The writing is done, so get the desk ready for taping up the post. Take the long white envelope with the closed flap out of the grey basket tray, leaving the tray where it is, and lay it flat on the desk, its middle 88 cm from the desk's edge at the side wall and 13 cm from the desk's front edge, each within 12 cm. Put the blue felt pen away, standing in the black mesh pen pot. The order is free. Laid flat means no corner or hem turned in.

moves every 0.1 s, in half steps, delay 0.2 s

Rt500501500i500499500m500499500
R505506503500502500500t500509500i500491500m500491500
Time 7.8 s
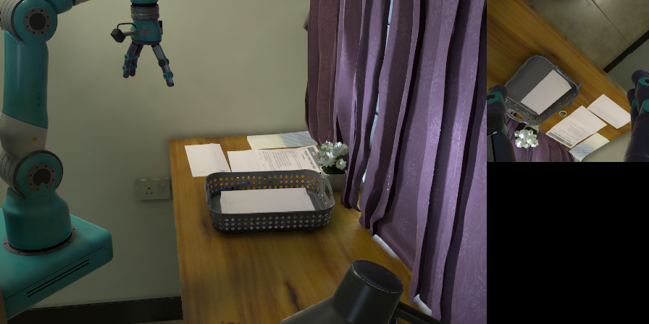C523 R448591574500600500420500561106t500437622i510562623m490562623e400552533

R511518509500506500500t500507502i500497501m500497501
R522536516500512500500t500513504i500490503m500490503
R535554525500518500500t500502499i500497499m500497499
R543568533500522500500t500500498i500498499m500498499
R548576535499524498500t500497497i500501498m500501498
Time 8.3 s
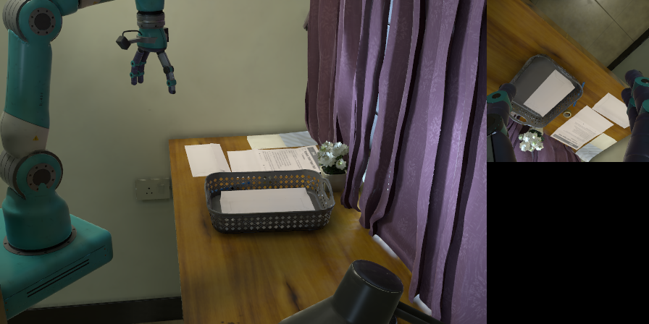C523 R453598577500600499426500567091t500448625i510554625m490554625e404553536

R551578537501524498500t500500499i500501499m500501499
R551578537501526498500t500511502i500491501m500491501
R551578537501526498500t500502500i500498500m500498500
R549580537502526499500t500509501i500494501m500494501
R549580537500526500500t500496498i500503499m500503499
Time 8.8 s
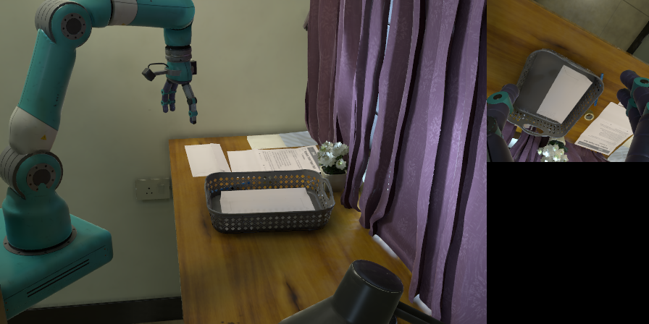C523 R467620587500600499444501583084t500451624i510549624m490549624e416557546

R552578539499526498500t500496499
R552578539501524498500
R551580537501524498500
R551580537501526498500
R553578536501526498500
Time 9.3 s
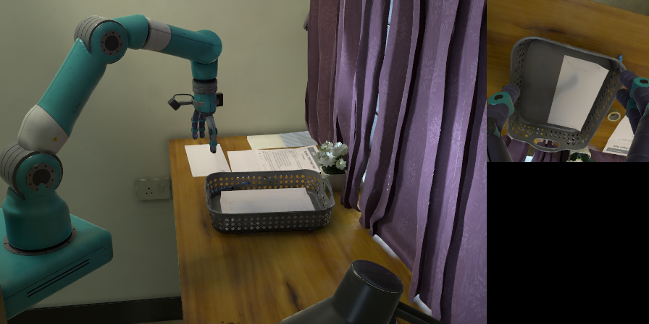C523 R480642597499600498465502594090t500447622i510552623m490552623e431570558

R550576535501524498500
R546572534501522498500
R538558528501518498500
R527538519501514498500
R516520510
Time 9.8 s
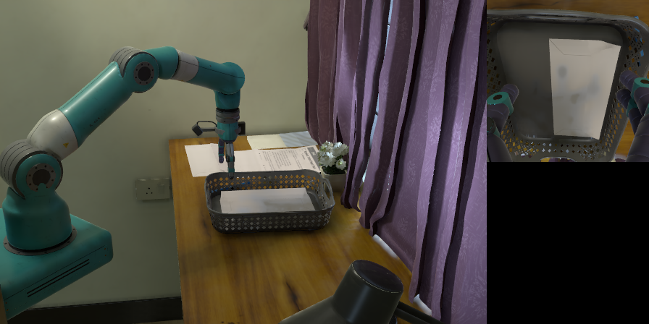C523 R492661607500600498486502599091t500447622i510552623m490552623e443588567

hold
R502500499500500500500
R500500500
hold
hold
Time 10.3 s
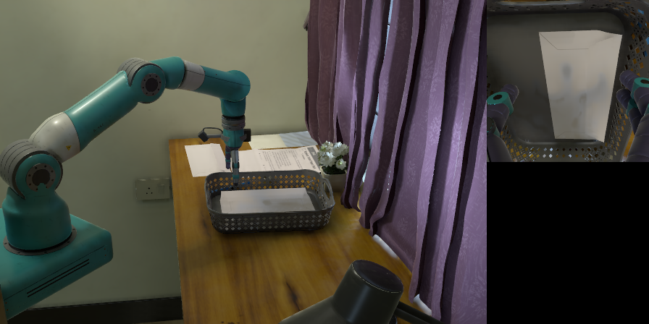C523 R494664608500600498490502599091t500447622i510552623m490552623e445592569

R502506501
R509516501
R516536504
R521554508
R524566509
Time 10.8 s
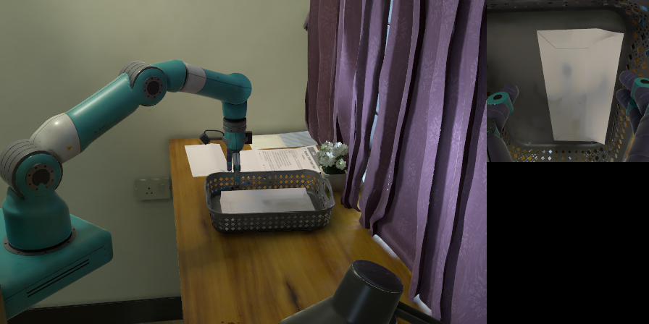C523 R496668608500600498490502599091t500447622i510552623m490552623e446595569

R521568506
R512558505501502498500
R505546503
R501532502
R502518499
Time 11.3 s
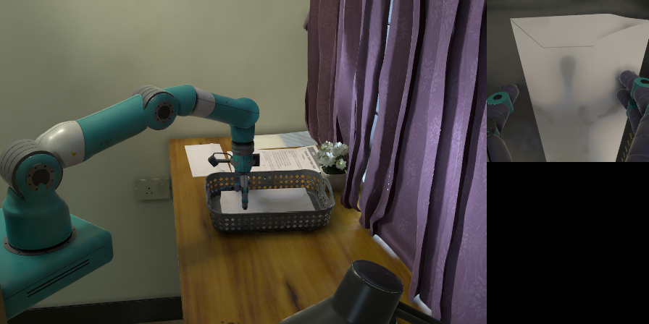C523 R500684610500600498490502600091t500447622i510552623m490552623e450609572

R500508500
R500502500
hold
hold
hold
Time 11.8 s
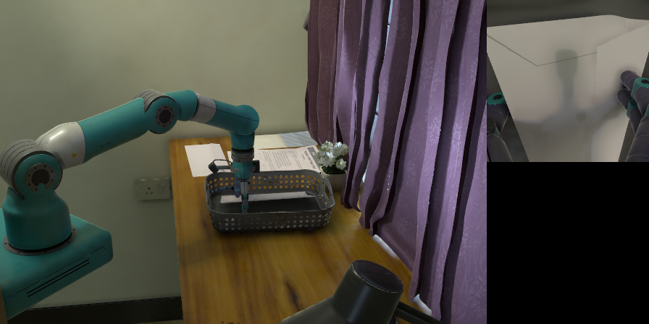C523 R501687610501600499490501600091t500447622i510553623m490552623e451610572

Ri500499500
hold
Rt500506500i500494500m500495500
R499500502t500505500
R499500504i500494500m500495500
R499500504t500502500i500494500m500495500
R499500504i500494500m500494500
R501500504t500502500i500494500m500494500
R501498504504500501500t500503500i500494501m500494501
